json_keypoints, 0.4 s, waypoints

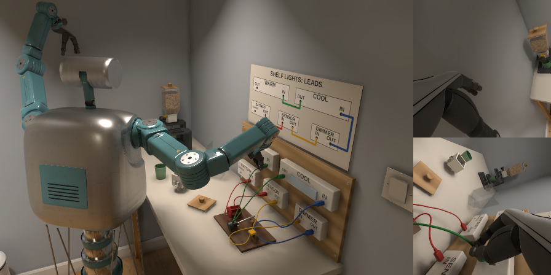R 157 -644 203, 27 -32 -91, 77 64 0, 0, tips 19 37 125, 18 52 126, 6 44 69. L 478 344 585, 0 -1 -100, -100 0 0, 96, tips 15 12 123, 21 -106 124, 4 -106 125. Base. Camera -942 -669 706, 92 20 -34, 21 -98 0
{"right": {"points": [124.2, -605.9, 312.4, 148.8, -650.8, 203.4, 164.3, -638.1, 203.5], "thumb": [19.2, 36.6, 125.2], "index": [18.4, 51.6, 125.9], "middle": [6.2, 43.7, 68.8]}, "left": {"points": [478.0, 345.0, 705.0, 420.0, 344.3, 585.0, 536.0, 344.4, 585.0], "thumb": [15.1, 12.0, 123.1], "index": [21.2, -105.7, 124.2], "middle": [4.1, -106.2, 125.3]}, "base": [0.0, 0.0, 0.000]}

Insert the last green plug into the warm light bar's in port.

{"right": {"points": [128.6, -613.8, 308.2, 155.8, -659.7, 200.2, 171.0, -646.7, 200.4], "thumb": [15.7, 48.5, 121.3], "index": [18.3, 42.3, 122.0], "middle": [6.2, 43.7, 68.2]}, "left": {"points": [479.8, 342.8, 704.9, 421.7, 342.4, 585.0, 537.7, 342.5, 584.8]}, "base": [0.1, 0.0, 0.000]}
